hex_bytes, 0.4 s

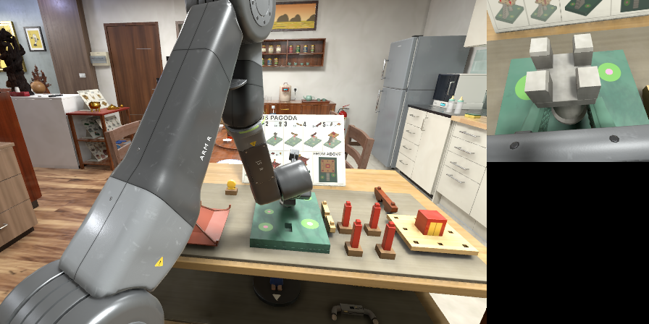R 137 364 697, 11 59 80, 99 0 -13, 39. Base. Camera 1299, 0 34 94, 100 0 0

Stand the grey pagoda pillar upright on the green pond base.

7B0806841800800800FFF800800800
